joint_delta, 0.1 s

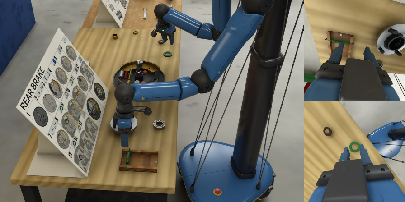R joints 31 -13 122 -21 -113 96, 257 -407 952, -24 -24 -94, -71 71 0, 34. L joints 10 26 75 1 -100 -25, 588 300 946, 2 -1 -100, -26 -97 0, 66. Torso joints 790. Base. Camera 677 1421 2038, -13 -77 -63, -98 18 -1

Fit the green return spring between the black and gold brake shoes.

R501500499500500499500 L538528439494527465500 B500500500
